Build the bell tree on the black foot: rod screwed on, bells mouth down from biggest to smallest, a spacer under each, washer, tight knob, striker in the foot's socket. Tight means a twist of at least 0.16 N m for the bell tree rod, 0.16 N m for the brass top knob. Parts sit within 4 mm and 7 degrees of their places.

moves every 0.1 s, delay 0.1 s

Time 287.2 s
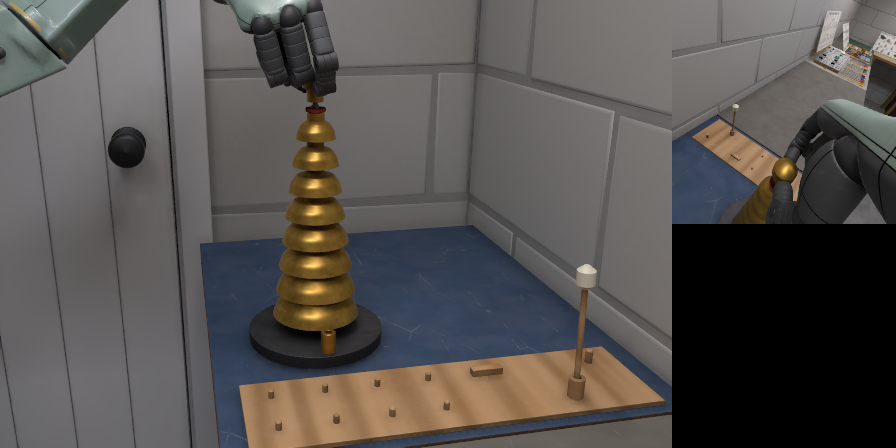C519 R494530440529595512540500408010t521535628i524576630m508554576r487551567e400524424

Rt502506498i501494498
Rt500501500i500499500
Rt500499500i500501500
R502500500500498500500
R503501499500484500500t501499499i500500499
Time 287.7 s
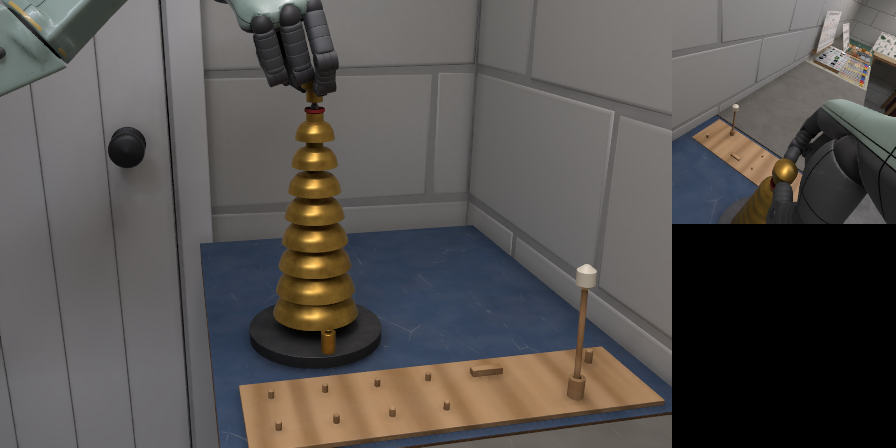C519 R494529440529595512541500409013t520534629i523577631m508554576r487551567e399524424

R502501499500469501500t501499500i500501500
R501500498500465500500t501495500i500504500
R501499498501465499500t500495500i500505500
R502499499501466500500i500503500
R502500500500467500500t501500500i499501500m500499506r500498505
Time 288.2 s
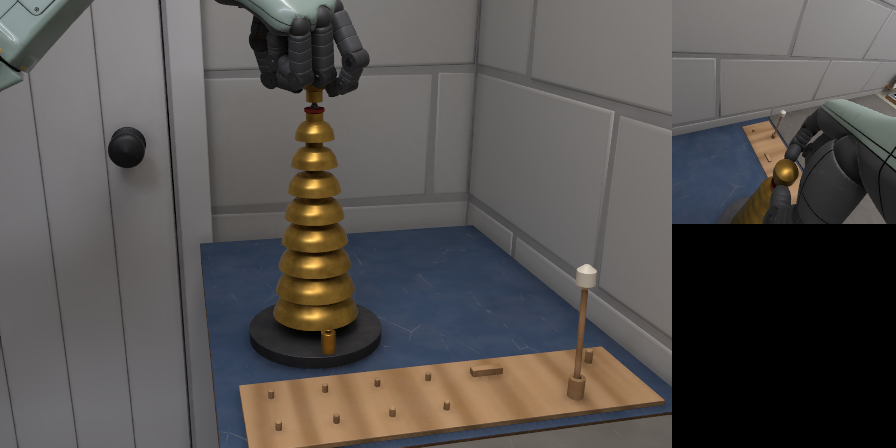C519 R495530440515595527587501450020t521529628i523582630m508554576r487551567e392527414

R502500500500468499500m500498509r500499506
R501500500501469499500m500498509r500499506
R501499500501468500500t500501500m500500507r500499506
R502499500501467500500r500499506
R502499500501466500500m500501503r500499504
